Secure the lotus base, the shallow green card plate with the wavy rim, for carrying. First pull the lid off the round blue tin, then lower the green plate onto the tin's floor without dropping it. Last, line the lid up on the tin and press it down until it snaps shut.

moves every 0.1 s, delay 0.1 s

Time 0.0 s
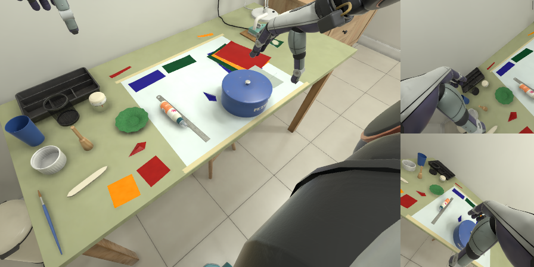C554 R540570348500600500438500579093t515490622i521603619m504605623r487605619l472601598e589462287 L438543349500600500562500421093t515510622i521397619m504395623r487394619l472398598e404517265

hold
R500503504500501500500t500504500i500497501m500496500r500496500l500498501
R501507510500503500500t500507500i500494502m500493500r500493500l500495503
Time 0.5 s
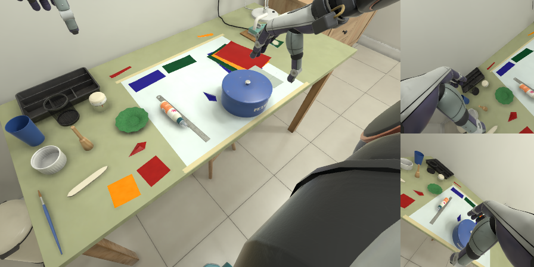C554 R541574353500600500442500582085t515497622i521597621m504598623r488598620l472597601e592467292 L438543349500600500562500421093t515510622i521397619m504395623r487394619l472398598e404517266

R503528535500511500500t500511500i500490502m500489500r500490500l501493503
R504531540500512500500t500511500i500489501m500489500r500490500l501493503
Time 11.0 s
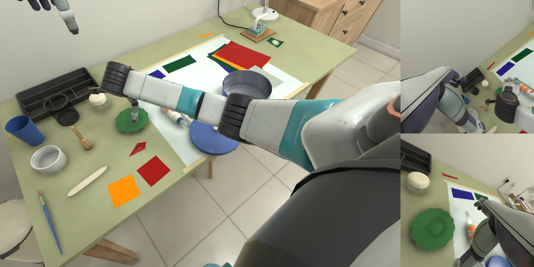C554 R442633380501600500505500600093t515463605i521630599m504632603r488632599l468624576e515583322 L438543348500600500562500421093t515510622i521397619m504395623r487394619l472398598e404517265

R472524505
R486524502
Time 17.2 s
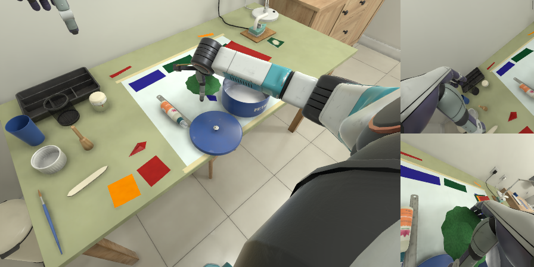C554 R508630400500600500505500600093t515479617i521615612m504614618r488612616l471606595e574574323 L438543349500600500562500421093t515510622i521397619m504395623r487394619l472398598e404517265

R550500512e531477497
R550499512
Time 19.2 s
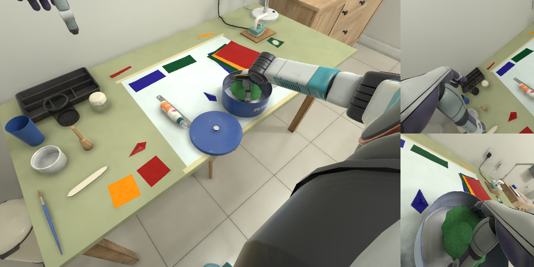C554 R546651409500600500505500600093t515479617i521615612m504614618r488611616l471606595e584572318 L438543348500600500562500421093t515510622i521397619m504395623r487394619l472398598e404517265

R500518499
R500512500 L499500500
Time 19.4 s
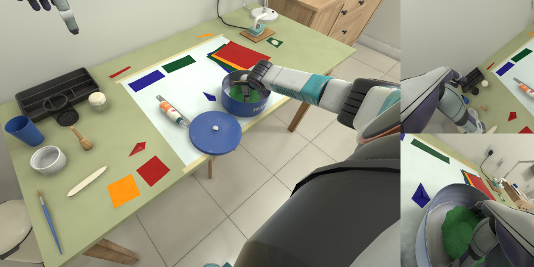C554 R546655409500600500505500600093t515479617i521615612m504614618r488611616l471606595e582574318 L438543349500600500562500421093t515510622i521397619m504395623r487394619l472398598e404517265

R499508501 L499500500
R499504500
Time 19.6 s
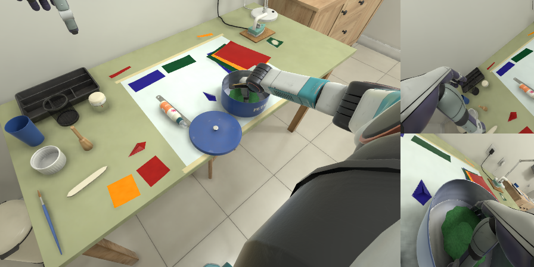C554 R546657409500600500505500600093t515479617i521615612m504614618r488611616l471606595e581576318 L438543349500600500562500421093t515510622i521397619m504395623r487394619l472398598e404517265

hold
hold
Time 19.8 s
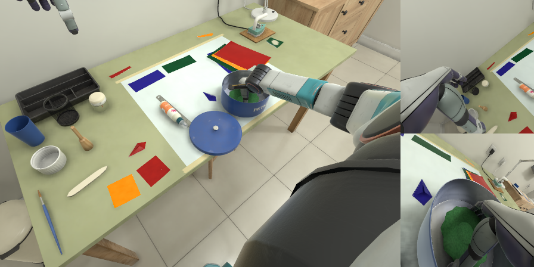C554 R546657409500600500505500600093t515479617i521615612m504614618r488612616l471606595e580576318 L438543349500600500562500421093t515510622i521397619m504395623r487394619l472398598e404517266

hold
Rt499501500i500499500m500499500
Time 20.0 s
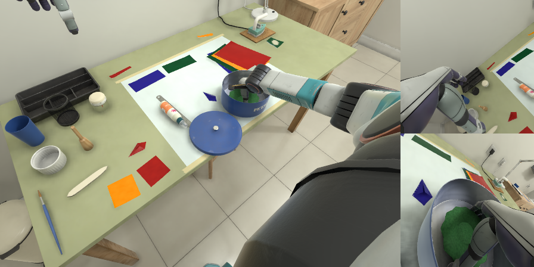C554 R546657409500600500505500600093t515479617i521615612m504614618r488612616l471606595e580576318 L438543349500600500562500421093t515510622i521397619m504395623r487394619l472398598e404517265

Rt501500500i500501500m501500500r501500500
Rt500499500m500501500r500501500l500501500
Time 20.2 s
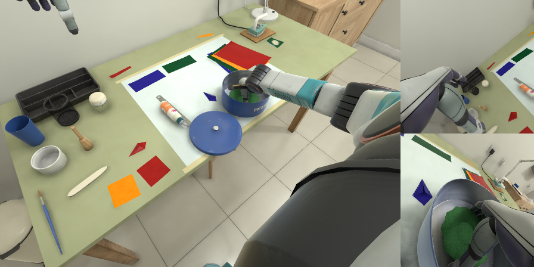C554 R546657409500600500505500600093t515479617i521615612m504615617r488612616l471606595e580576318 L438543349500600500562500421093t515510622i521397619m504395623r487394619l472398598e404517266

Rt500499499i500501499m500501499r500501499l500501499
Rt499498499r500501499l500502499
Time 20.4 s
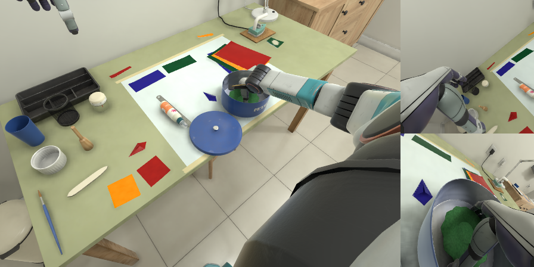C554 R546658409500600500505500600093t515478617i521617611m504616617r488613615l471607595e580576318 L438543349500600500562500421093t515510622i521397619m504395623r487394619l472398598e404517266

R501500500t498498499i500501499m500501499r500501499l500502498
Rt498494497i500505496m500505496r500504497l500503497
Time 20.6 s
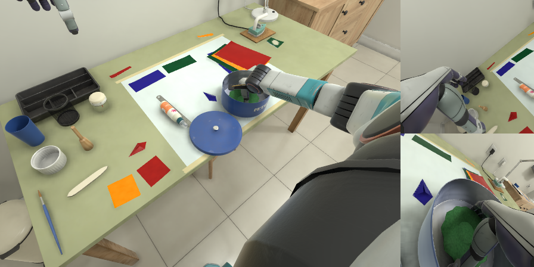C554 R546658409500600500505500600093t515477616i521617610m504617616r488614614l471608594e580576318 L438543349500600500562500421093t515510622i521397619m504395623r487394619l472398598e404517265

Rt499492492i500509492m500509492r500506495l500507493
Rt500494492i500507494m500507494r500510492l500507493
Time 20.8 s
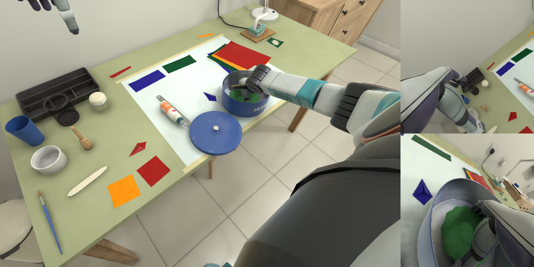C554 R546658409500600500505500600093t513474614i521622607m504621612r488617612l471611591e580576318 L438543349500600500562500421093t515510622i521397619m504395623r487394619l472398598e404517266

Rt502496495i500503498
Ri500499502l499505495
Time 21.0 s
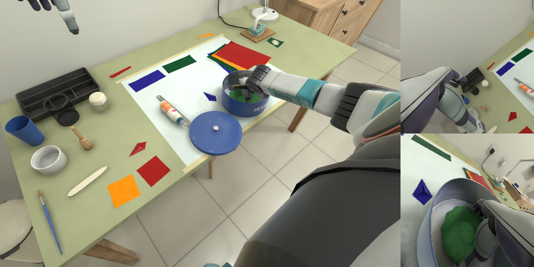C554 R546658409500600500505500600093t506472612i521625604m504625609r487624607l471616587e580576318 L438543349500600500562500421093t515510622i521397619m504395623r487394619l472398598e404517266

Ri500498502r500501499
R500496499
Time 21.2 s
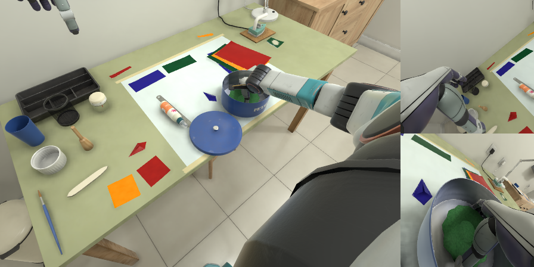C554 R546658409500600500505500600093t514470609i521624606m504625609r487625606l470618584e580576318 L438543349500600500562500421093t515510622i521397619m504395623r487394619l472398598e404517266

R500489499
R500480500t501500500
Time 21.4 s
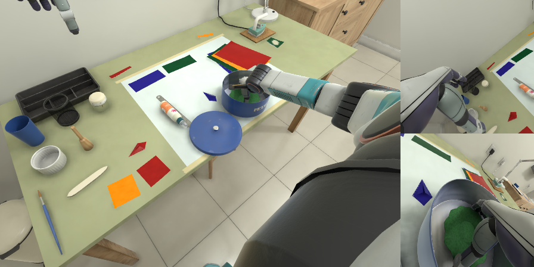C554 R546656409500600500505500600093t514470610i521623606m504625609r487625606l470619584e582575318 L438543349500600500562500421093t515510622i521397619m504395623r487394619l472398598e404517265

R500471500e514482504
R500464500e517476505
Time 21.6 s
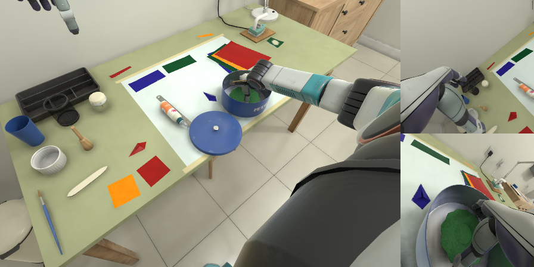C554 R546649409500600500505500600093t515470610i521623606m504625609r487625606l470619584e585571318 L438543349500600500562500421093t515510622i521397619m504395623r487394619l472398598e404517265

R500457499
R500460499
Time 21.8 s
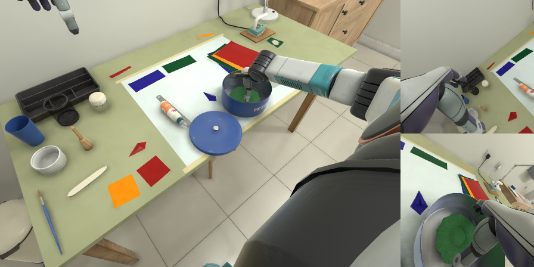C554 R546640409500600500505500600093t515470610i521623606m504625609r487625606l470619584e589565319 L438543349500600500562500421093t515510622i521397619m504395623r487394619l472398598e404517265

R500472500
R500485500
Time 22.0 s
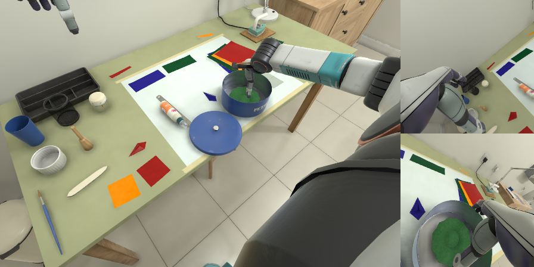C554 R546634409500600500505500600093t515470610i521623606m504625609r487625606l470619584e591561320 L438543349500600500562500421093t515510622i521397619m504395623r487394619l472398598e404517266

R500492500
hold
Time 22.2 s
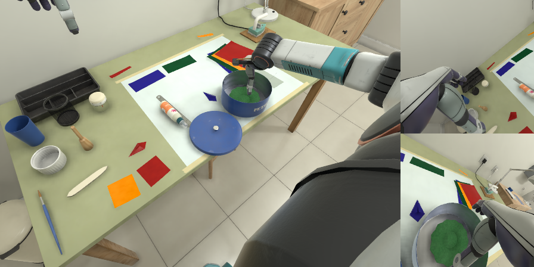C554 R546632409500600500505500600093t515470610i521623606m504625609r487625606l470619584e592560320 L438543349500600500562500421093t515510622i521397619m504395623r487394619l472398598e404517265

hold
hold
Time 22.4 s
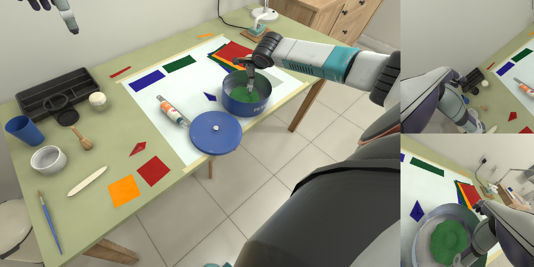C554 R546632409500600500505500600093t515470610i521623606m504625609r487625606l470619584e592560320 L438543349500600500562500421093t515510622i521397619m504395623r487394619l472398598e404517266

R498493497t500502504i500496504m500497503r500498502l501497504
R494488491t500506506i500492506m500493506r500495505l502494506
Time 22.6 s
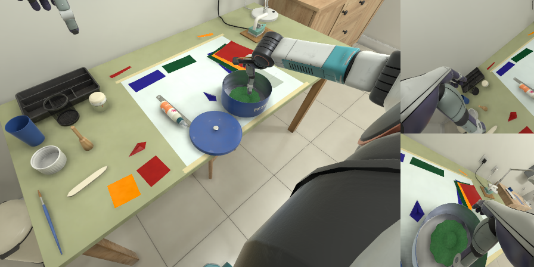C554 R546631408500600500505500600093t515471611i521622607m504624610r487624606l470618584e592559320 L438543349500600500562500421093t515510622i521397619m504395623r487394619l472398598e404517265

R485491479t500510506i500489507m500490507r500492507l501491508
R477497467t500512506i500489507m500489507r500490507l501490508
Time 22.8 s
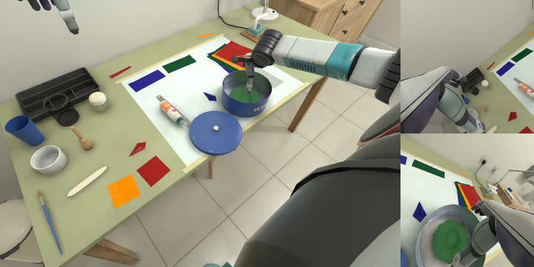C554 R543629404500600500505500600093t515476615i521616612m504618615r488620611l471613590e594558319 L438543349500600500562500421093t515510622i521397619m504395623r487394619l472398598e404517266

R472499460i500489507m500489507r500489507l500490508
R469499457i500490506m500489506r500489506l500491507
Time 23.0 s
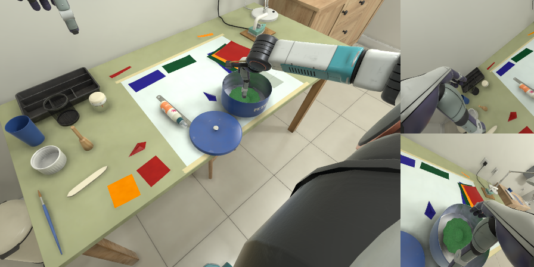C554 R536628396500600501505499600093t515483619i521609616m504611619r488613615l472606595e595558318 L438543349500600500562500421093t515510622i521397619m504395623r487394619l472398598e404517265

R468500456t500502500i500490504m500489503r500489504l500492505
R469501456t500502500i500490503m500489501r500489502l501492504
